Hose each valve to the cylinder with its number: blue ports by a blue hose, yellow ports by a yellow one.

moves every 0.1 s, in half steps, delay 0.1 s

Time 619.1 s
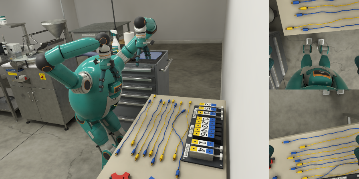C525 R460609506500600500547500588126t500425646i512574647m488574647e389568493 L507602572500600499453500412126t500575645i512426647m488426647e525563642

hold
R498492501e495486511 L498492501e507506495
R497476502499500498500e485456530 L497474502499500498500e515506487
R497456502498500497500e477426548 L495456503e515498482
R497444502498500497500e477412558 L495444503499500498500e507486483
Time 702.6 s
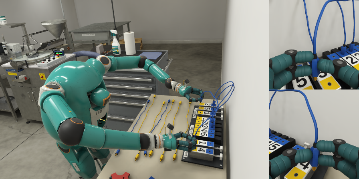C525 R556653437597516517519488402005t500489629i512511631m488512631e442604397 L588654525569520430428509432005t500513629i512491631m488490631e504619622

R561518565501524491500 L504522409495484493500
R559522550500522489500 L514524422495484491500t500480486i500518488m500518489
R555524533500520489500 L522522438493486492500t500483488i500515490m500516491
R543522518501516491500 L522522457493488492500
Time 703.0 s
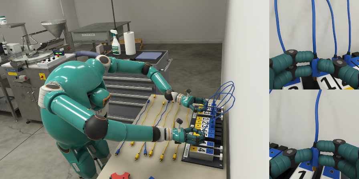C525 R572658451600508498499488401005t500489629i512511631m488512631e459613413 L590659503579511439438510422005t500513630i512491632m488490631e512627604

R529514508500510494500t500520485i500482488 L518514474495492493500
Rt500517488i500484490m500483490 L507508489
R503500501t500515490i500486491m500485492
R498500501500500500500
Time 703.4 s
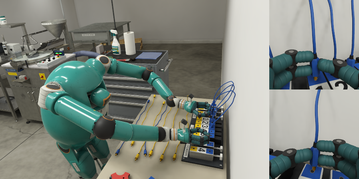C525 R577660452600504491492488401005t500489629i512511632m488512631e464620422 L593661499582506443442509419005t500513630i512491632m488490631e512634595

hold
R500502500
hold
hold
L502498499
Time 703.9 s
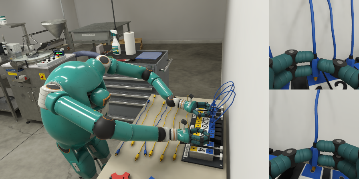C525 R577661452600504491492488401005t500489629i512511632m488512631e464620422 L593661499582506443442509419005t500513630i512491632m488490631e512634595

hold
L500498500
hold
hold
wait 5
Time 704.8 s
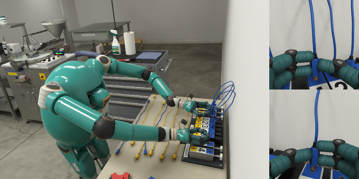C525 R577661452600504491492488401005t500489629i512511631m488512631e464620422 L593661499582506443442509419005t500513630i512491632m488490631e512634595

hold
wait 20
R502506499501500497500 L503502497497498497500
R504512499500500496500 L507506495495498493500
R508516499501500497500 L509512495
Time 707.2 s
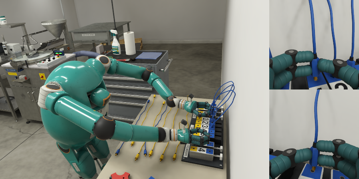C525 R577661452600503491492488401005t500489629i512511631m488512631e464620422 L594661498582505443443509419005t500513630i512491632m488490631e512635594

R511510500 L511510494
R511510500 L509510495
R508510499 L507508495
R506508500 L505508496
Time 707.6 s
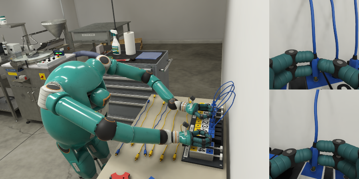C525 R579664452600502491492489401005t500489629i512511631m488512631e465624425 L596663497582503443443509418005t500513630i512491632m488490631e511638591

R504506499 L505506496
R502506499 L504506499
R502508499 L502506499
R502510499 L500510500
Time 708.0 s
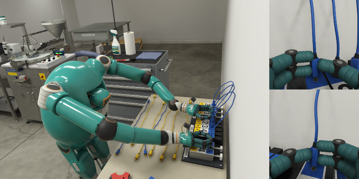C525 R580665452600502491492489401005t500489629i512511632m488511631e465625426 L597665496582503443443509418005t500513630i512491632m488490631e511639590

R500510500t500518487i500484489m500483490 L500510500
R500510500t500520485i500483488m500481489 L500508500500500500500
Rt500521483i500481486m500480487 Lt500481487i500517489m500517490
Lt500479484i500518487m500519488
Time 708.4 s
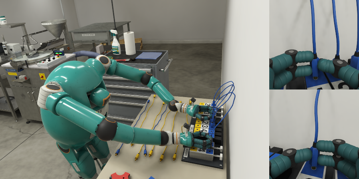C525 R580666452600502491492489401005t500489629i512511632m488512631e465626427 L597665496582502443443509418005t500513630i512491632m488490631e511640589

Lt500477483i500520486m500520487
Ri500481487
R499514498 L500510500
R497518499 L500516500
R497518499 L500520500
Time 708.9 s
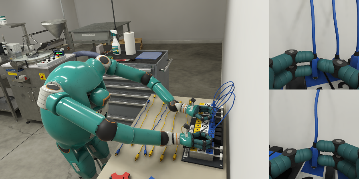C525 R580666452600501491492489401005t500489629i512511632m488512631e465626427 L597666496582502443443509418005t500513630i512491632m488490631e511640589

R497524499 L501524502
R497528499 L501524502
R497530499 L500528500
R499534498 L500532500
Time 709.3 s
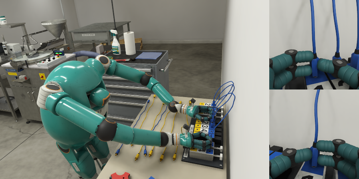C525 R580667452600500491491489401005t500489629i512511632m488511631e465627428 L597667496582501443444509418005t500512630i512491632m488490631e510641588

R500532500 L501536502
hold
hold
R500524500 L501522502
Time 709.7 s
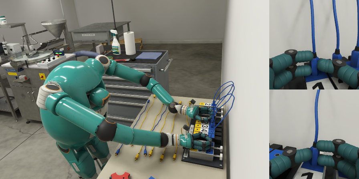C525 R580668452600501491491489401005t500489630i512511632m488511631e465628429 L597668496583501444444509418005t500512630i512491633m488490632e510642587

R500518500 L501516502
R500512500 L501508502
R500506500 L501504502
R500504500 L500502500
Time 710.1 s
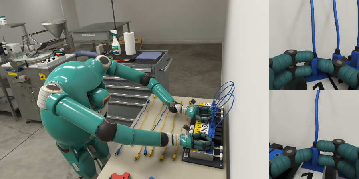C525 R580668452600502491491489401005t500489630i512511632m488511631e465628428 L597668496582502443443509418005t500512630i512491632m488490632e510642588

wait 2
Rt500519485i500483488m500482489 Lt500480484i500518487m500519488
Rt500509493i500492494m500492494 Lt500490492i500508492m500508493
Rt500496500i500504498m500503499 Lt500503499i500495497m500496498
Rt500491501i500508499m500508499 Lt500508501i500490498m500491499
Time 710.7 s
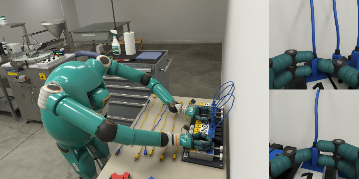C525 R580668452600502491492489401006t500488629i512511631m488511631e465627427 L597668496582502443443509418005t500513630i512491632m488490631e510641589

Rt500490501i500509499m500509500 L499504503t500509501i500489499m500490500
Rt500492500 Lt500508500
Rt500497499i500503500m500503500 Lt500503499i500497500m500497500
Lt500500499i500500501
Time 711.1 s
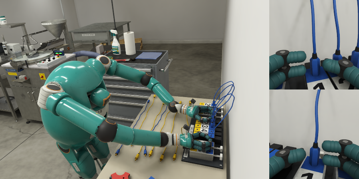C525 R580668452600502491492489401023t500479630i512519630m488520630e465627427 L597668496582502443443510418024t500521630i512480630m488480631e510641589

R489504500t500501500m500499500 L493504505
R475502501e493490481 L481502511
R455490504501498504500e485472461 L466492523503502503500e501478542
R436474505503496514500e474450437 L453478535508502510500
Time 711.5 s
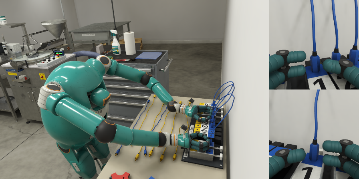C525 R576667452600502492492489401023t500479629i512520630m488519630e464626425 L594667498582503443443509418023t500521629i512481631m488480630e510641591

R416468499507488519500e454438417 L446470550517510511500
R404476493515472516500e430444405 L443480564526526505500
R394482491521460516500e410450401 L445482576530538500500
R390484490520456518500 L444486583534544500500
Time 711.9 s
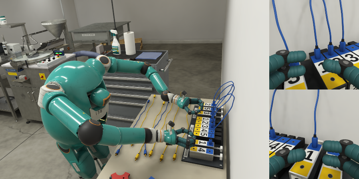C525 R557661452599514506507497400022t500480629i512520630m488519630e454615408 L582662510574515435433518428023t500521629i512481631m488480630e510628608

R392484491515456522500 L444486583537544501500
R391486494510456526500 L444488583539542502500
R390488497502456529500 L441488582540538504500
R392488498497458531500 L440488580540536509500
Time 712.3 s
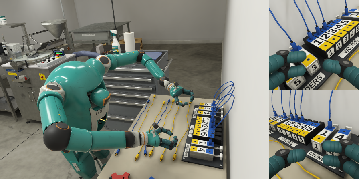C525 R533658451588528538537510408022t500480629i512520630m488519630e432604391 L569659528552535422415533459023t500521629i512481631m488480630e501609628

R390492498492458535500 L440492578540532511500
R392496502487456539500 L438494579539528513500
R395498505481456541500 L434496576540526515500
R401500509477456541500 L433500577541522517500
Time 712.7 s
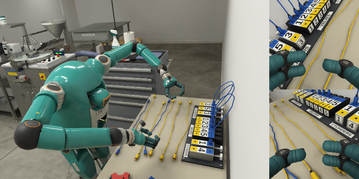C525 R509656452563552558560516422022t500480629i512520630m488519630e413596386 L555658546531560427407534488023t500521629i512481631m488480630e492592637

R408504511472458540500 L432502575540518517500
R415510513470462539500 L430506571542518516500
R424512514465462537500 L430512569545516517500
R429514516460464534500 L428514565545514517500
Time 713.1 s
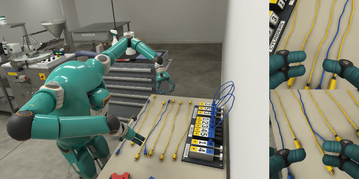C525 R491657454531574559575519436022t500480629i512520630m488519630e410587386 L541658560516580442403525508023t500521629i512481631m488480630e482583642

R436514518456466531500 L425518562546514515500
R439516519454466526500 L422524559548514514500
R445516519454468519500 L425526552545514513500
R454516519456470514500e572474533 L431528543543514512500
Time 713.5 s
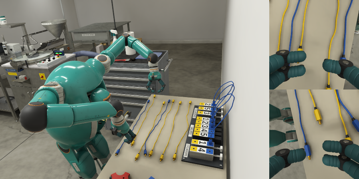C525 R473661456497595532586518453022t500480629i512520630m488519630e420582390 L522663576501597476404507525023t500521629i512481631m488480630e477580644

R463514516462476508500 L444526532537514507500
R474512512471482502500 L460522519527512503500
R486508507481490501500 L476514509516508503500
L491506504507502502500
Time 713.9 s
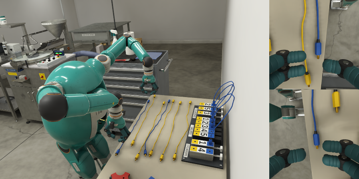C525 R466664459490599505593511464022t500480629i512520630m488519630e433578396 L511667583496600500406496535023t500521629i512481631m488480630e479581644

hold
hold
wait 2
R498500501
L500502500
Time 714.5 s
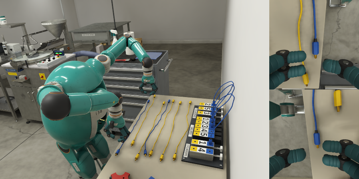C525 R466664459490599504593511464022t500480629i512520630m488519630e435578397 L511668584496600502406495535023t500521629i512481631m488480630e480582643

hold
hold
hold
R500508500498498501500 L497520497499496498500
R500516500497498499500 L494540496499492496500
